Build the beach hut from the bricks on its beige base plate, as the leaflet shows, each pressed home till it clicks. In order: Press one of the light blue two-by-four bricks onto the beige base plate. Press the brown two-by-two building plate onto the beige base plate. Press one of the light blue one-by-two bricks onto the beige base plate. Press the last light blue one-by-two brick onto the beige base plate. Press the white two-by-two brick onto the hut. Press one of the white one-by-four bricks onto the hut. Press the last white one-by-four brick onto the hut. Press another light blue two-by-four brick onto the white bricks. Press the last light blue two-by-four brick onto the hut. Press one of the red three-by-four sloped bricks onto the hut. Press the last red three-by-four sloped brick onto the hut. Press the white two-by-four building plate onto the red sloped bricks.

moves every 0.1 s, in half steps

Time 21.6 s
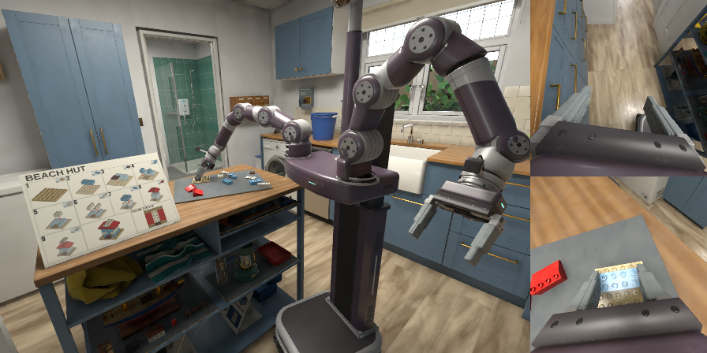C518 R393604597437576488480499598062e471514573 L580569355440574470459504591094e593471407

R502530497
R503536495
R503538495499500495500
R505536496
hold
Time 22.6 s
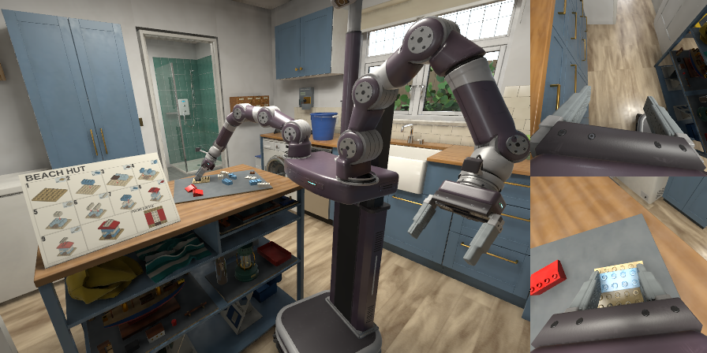C518 R393605597436576488480499598062e471514573 L580569355441574470459504591094e593471407

hold
hold
hold
R500494500
R500476500
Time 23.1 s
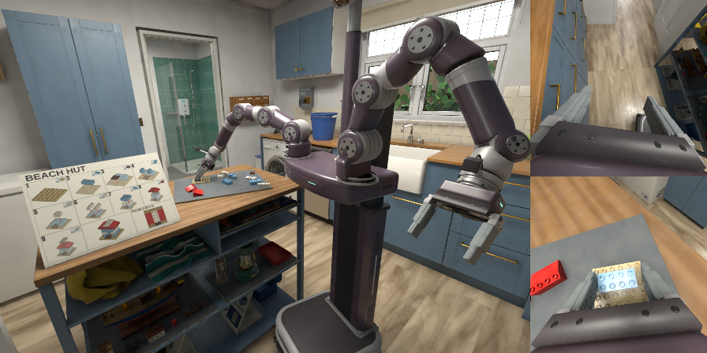C518 R393604597437576488480499598075e471514573 L580569355441574470459504591094e593471407

R508460502
R543462514500502500500
R578474525500506500489
R595482531500508500500
R599490533500506500489e547458526 Le499500502
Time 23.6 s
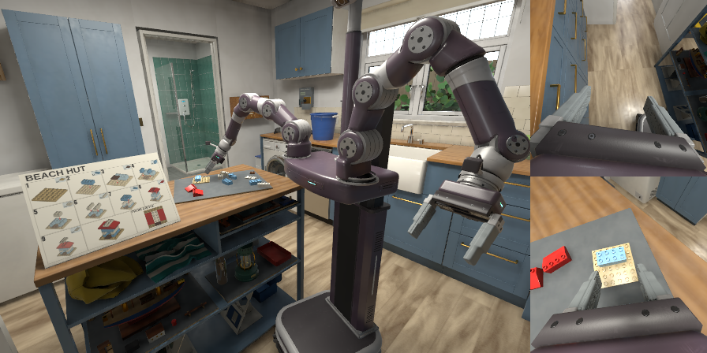C518 R411596602435576491485499599059e480502576 L580569355440574470459504591094e593471407

R601496534498506499500
R600498536498508499494
R601500534498508499500
R599500533499506497495
R599500533501506498500
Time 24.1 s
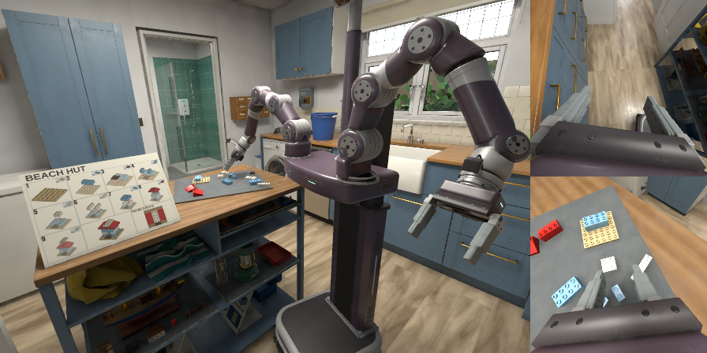C518 R438596612435576495492499600048e495495583 L580569355440574470459504591094e593471407

R599500533500508500500
R599504533498508499500
R599504533499508497500
R598506535501508498500
R592508534500506500500
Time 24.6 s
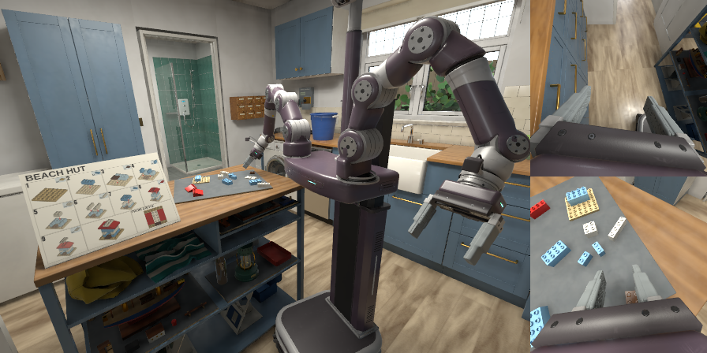C518 R465597621435576500499499600048e512493589 L580569355440574470459504591094e593471407

R573514525498504499500
R553518517499504497500
R527512509
hold
hold
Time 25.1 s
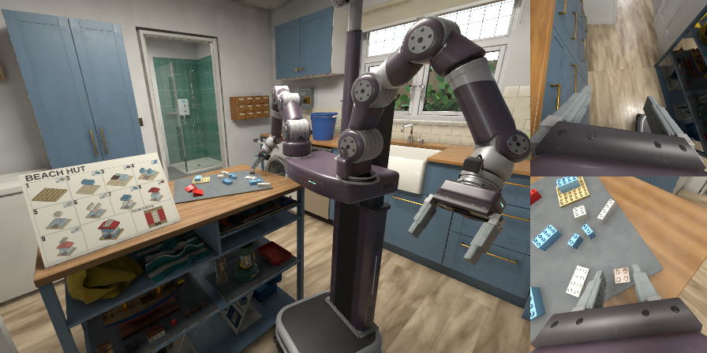C518 R475600624435576501502500600048e520495592 L580569355440574470459504591094e593471407

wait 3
R498500499
hold
R498500499
hold
hold
R492516502500504500500
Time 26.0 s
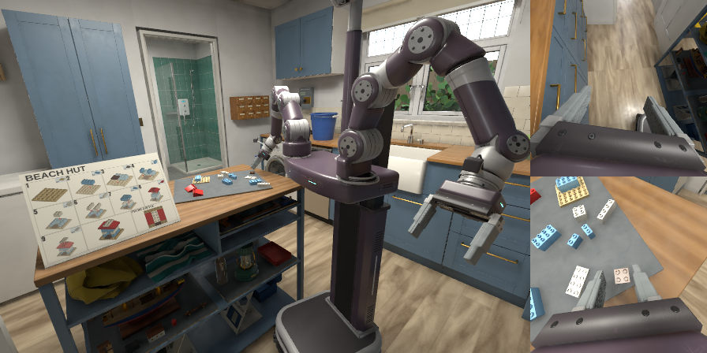C518 R475600625435576502502500600048e519495592 L580569355440574470459504591094e593471407

R485532505500506500500
R485532502
R488524500
R492514498
R496508500
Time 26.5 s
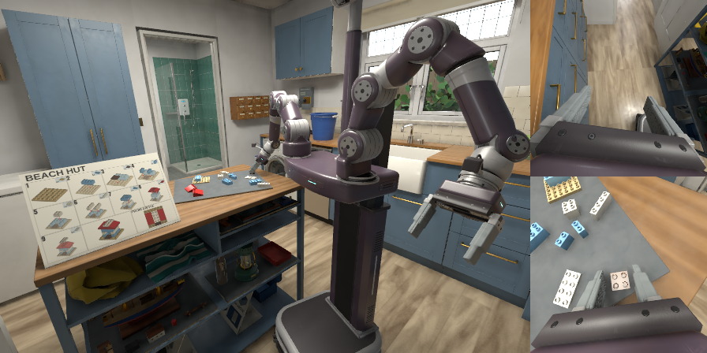C518 R472607625435576503504500600048e517501595 L580569355440574470459504591094e593471407

hold
hold
R499498497502502501471
hold
R498498499500500500500
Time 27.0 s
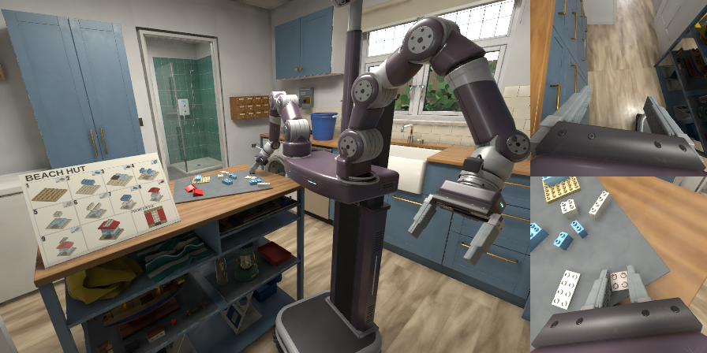C518 R472607625435576504505499600031e517501595 L580569355440574470459504591094e593471407

hold
R500496500
R501486498
R493472496
R465462484500496500500
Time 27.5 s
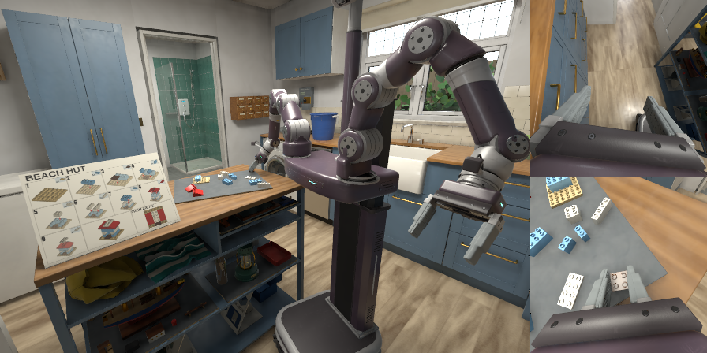C518 R470603625435576503505499600031e517499593 L580569355440574470459504591094e593471407

R433460472500492500500
R412468464500490500500
R402478461500488500500
R402486461500488500500
R402492458500490500500
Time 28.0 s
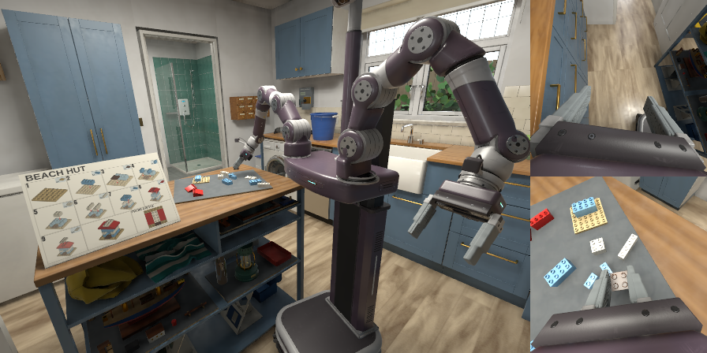C518 R445597615436577497495500600031e502494586 L580569355440574470459504591094e593471407

R402496458499490502500
R402496461501490503500
R402500461502490501500
R402504461500490500500
R405508460499492502500
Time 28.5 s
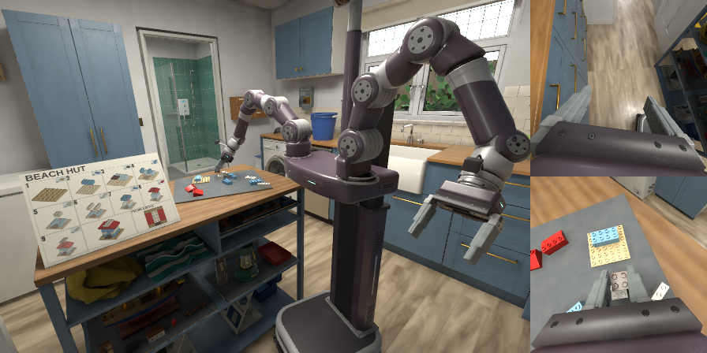C518 R418597604437577490485500599031e486499579 L580569355440574470459504591094e593471407

R412512464501492503500
R434520474501492503500
R458526484
R482516491
R497504498500500500500
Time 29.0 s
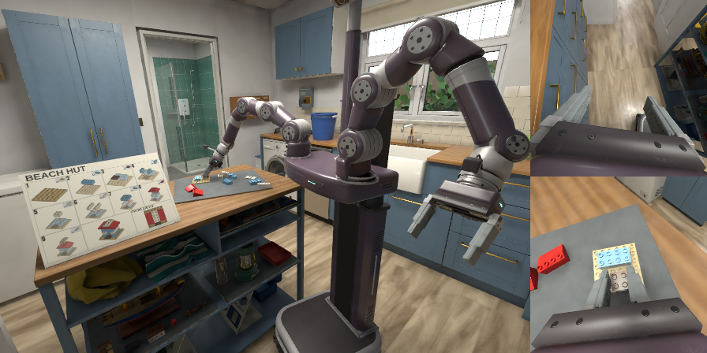C518 R405602599436576488481500598031e477507576 L580569355441574470459504591094e593471407

hold
hold
hold
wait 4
R503504495
R505510491500498500500
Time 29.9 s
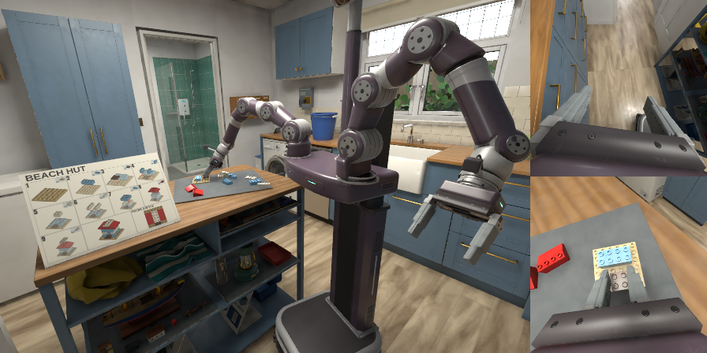C518 R405603599436576488481500598031e477507576 L580569355440574470459504591094e593471407

hold
hold
hold
R501500498
R502502497
R501504498
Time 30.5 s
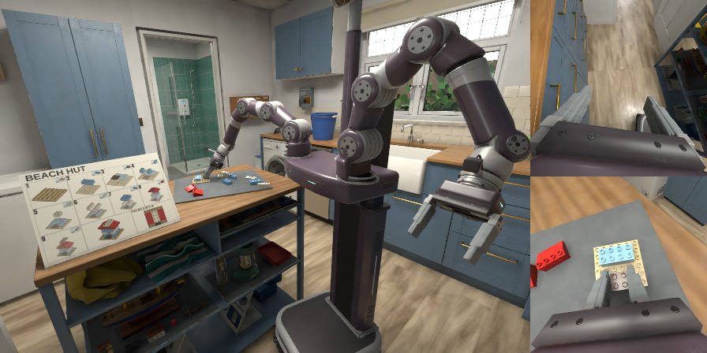C518 R405604598437576487480500598031e477508576 L580569355440574470459504591094e593471407

R500504500
R500506500
R501510498501502498500
R502512497
R502518497
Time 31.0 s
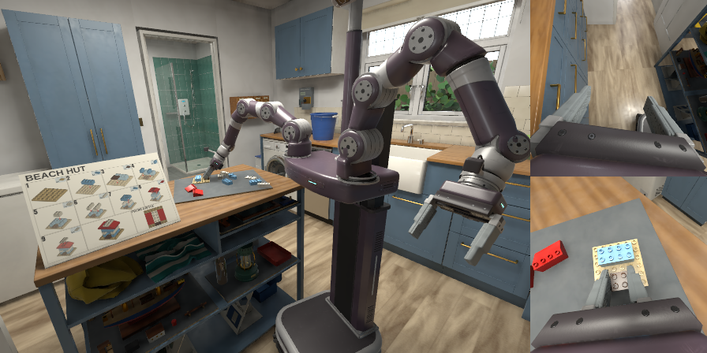C518 R405605598436576488481499598031e476509576 L580569355440574470459504591094e593471407

R502522497
R502520497499500495500
R502522497
hold
hold
R501512498501500498500
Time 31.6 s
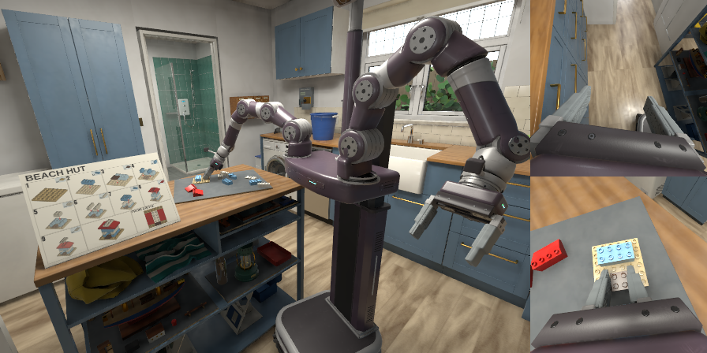C518 R405606598437577488481499598031e476510576 L581569355440574470459504591094e593471407

R501504498500500500510
R501502498500500500506
R501498498
R501488498
R504474500
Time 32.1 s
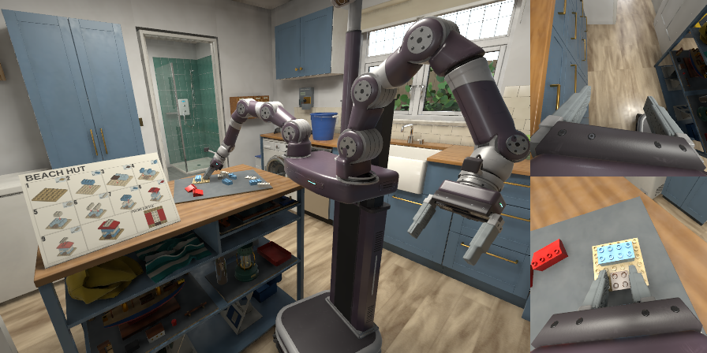C518 R405605598437576488481499598037e476509576 L580569355441574470459504591094e593471407

R527462509500492500500
R554458518500484500492
R573470522500482500500
R582482526498482499495
R586490528498480499500
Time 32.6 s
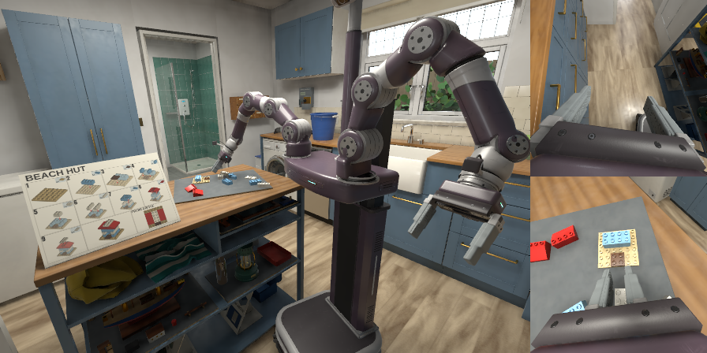C518 R420597603438576481469499595024e486501580 L580569355440574470459504591094e593471407

R586496528498480499500
R584502527498480499500
R579506524498482499500
R561512518498486499500
R541518513500490500500
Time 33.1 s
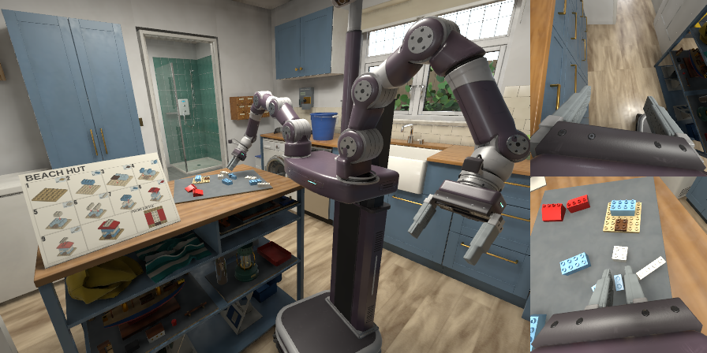C518 R442598609442576470454499589024e497501589 L580569355440574470459504591094e593471407

R520512505500494500500
R506504501
hold
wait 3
R499498497
hold
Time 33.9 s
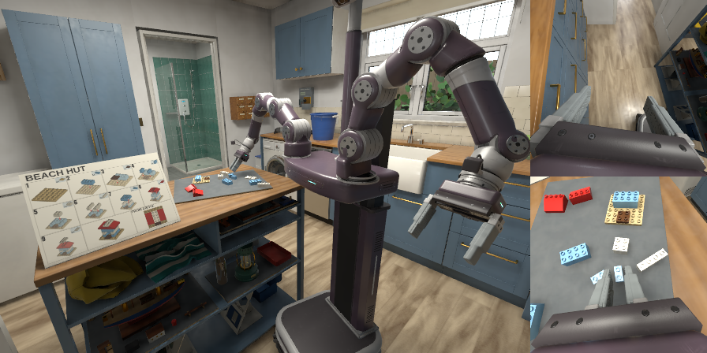C518 R444600610443576469452500587024e498502590 L580569355440574470459504591094e593471407

hold
hold
R498488496499500502500
R494480494497498505500
R497494493496498507500
R499512497497500505500
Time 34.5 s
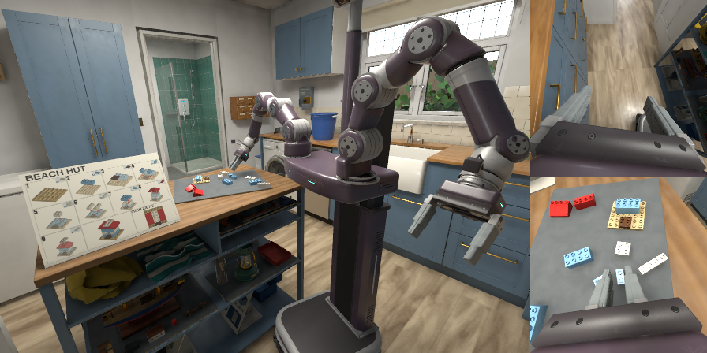C518 R444598609441573467451500587024e499502590 L580569355440574470459504591094e593471407

R498514499
hold
hold
hold
R494514494
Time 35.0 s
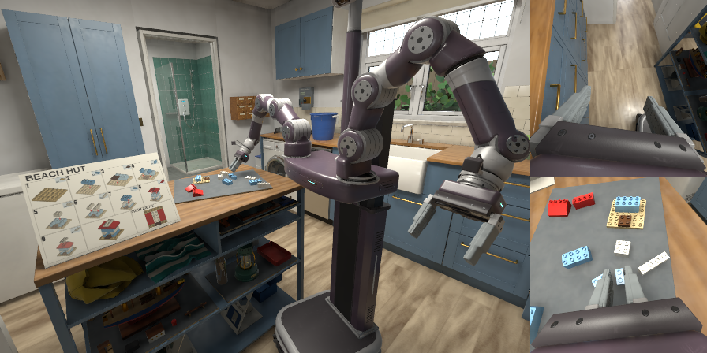C518 R443600609440573467451500587024e499504591 L580569355440574470459504591094e593471407

R487528490
R487528490
R491522492
R494512494
hold
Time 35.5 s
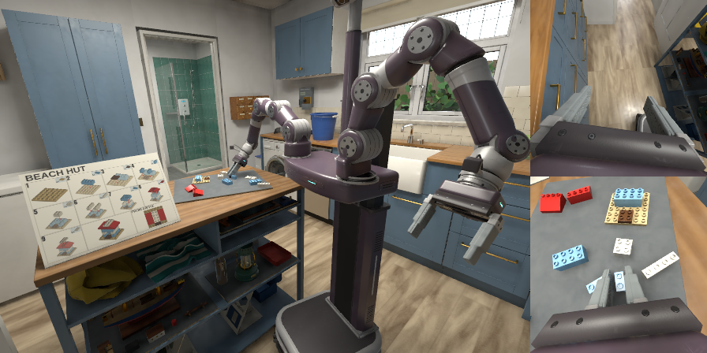C518 R441606607440573467451500587024e496509591 L580569355440574470459504591094e593471407

hold
R500498500499500502483
hold
hold
hold
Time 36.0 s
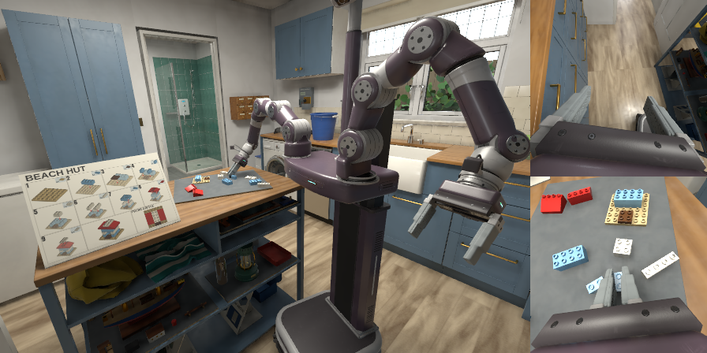C518 R441606608440572466451500587014e496509592 L580569355440574470459504591094e593471407

R501496498
R501484498
R497472498500502500500
R473458495501508498500
R446448493501514498500
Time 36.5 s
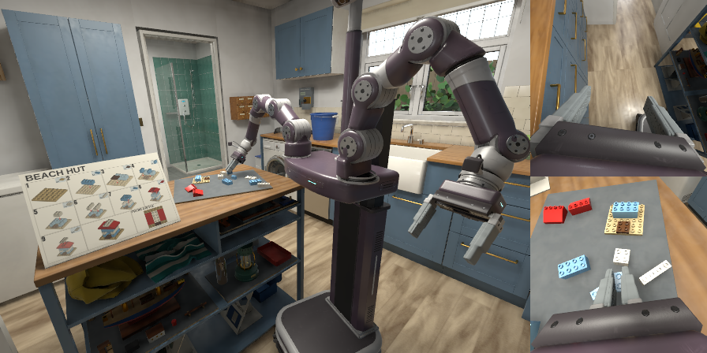C518 R436599607439573469455500589014e496504589 L580569355440574470459504591094e593471407

R426458488500518500500
R412474487499518502500
R407484489500518500500
R407492489500518500500
R409496488502518501500
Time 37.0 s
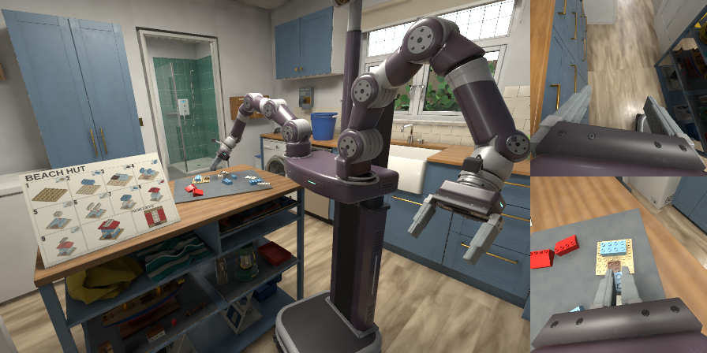C518 R412594604435573479470501596014e485503581 L580569355440574470459504591094e593471407

R417502488502518501500
R438512491501516503500
R461518495501510503500
R482512499
R496504500502502501500
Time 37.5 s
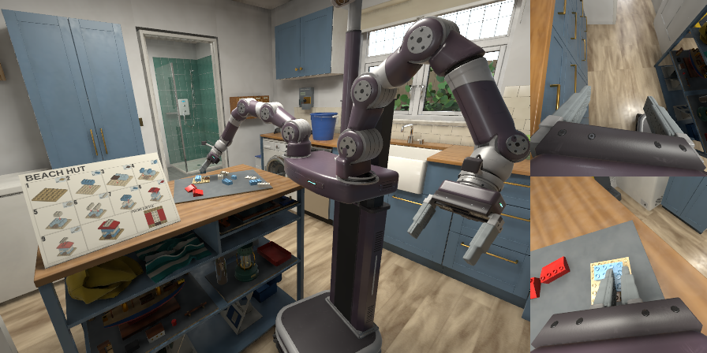C518 R399597603433573486480500598014e477508577 L580569355441574470459504591094e593471407

hold
R503498499
hold
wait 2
R502498501
hold
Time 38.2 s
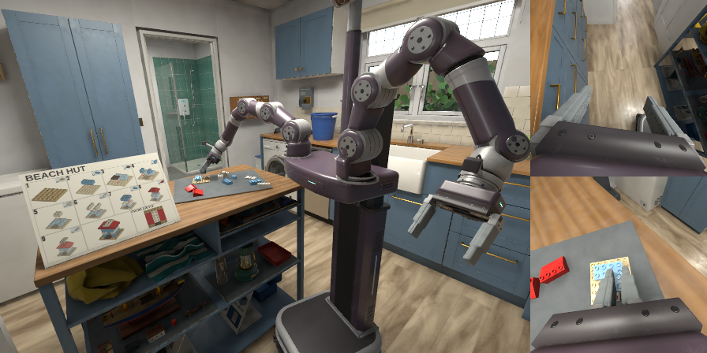C518 R400596603433573486480500598014e477508577 L580569355441574470459504591094e593471407

hold
hold
R503504499
R503510499498500499500
R503516499
R503518499
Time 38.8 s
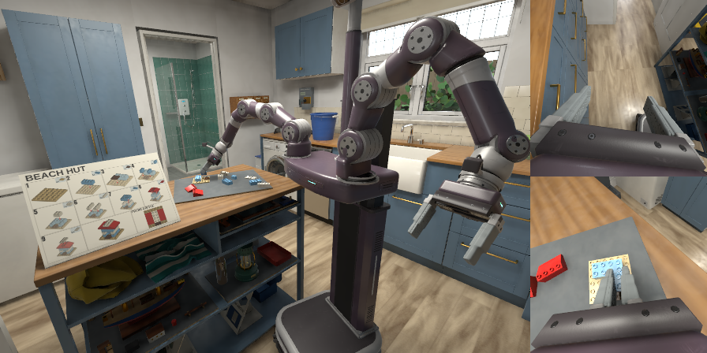C518 R400599603433573486480501598014e477510578 L580569355440574470459504591094e593471407

R500516500
R498512499
R498510499
R499508497
R501504498
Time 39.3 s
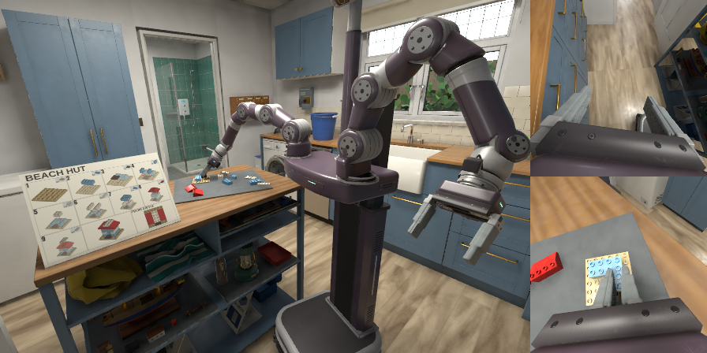C518 R400603603433573486480501598014e476513578 L580569355440574470459504591094e593471407

R500504500
R500506500
R501510498
R502514497501500498500
R502518497500500496500
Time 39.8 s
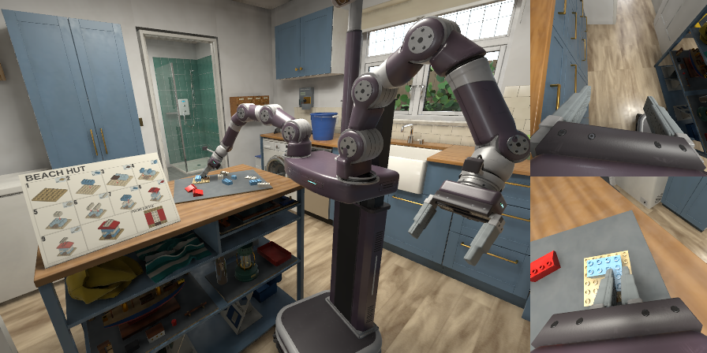C518 R400604603433573486480500598014e476515578 L580569355440574470459504591094e593471407

hold
hold
hold
R502522497
R502526497
hold
